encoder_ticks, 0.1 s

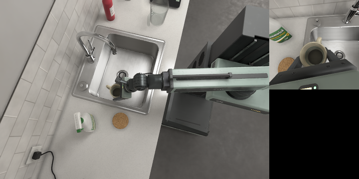R joints 73 8 -1 -56 2, 237 -644 987, 14 -54 -83, -97 -26 0, 78. Torso joints 700. Camera 431 -469 1979, -23 -7 -97, -26 97 -1
2882,8,2032,1409,2072,78,700

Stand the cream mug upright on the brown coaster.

2838,7,2047,1409,2057,68,700
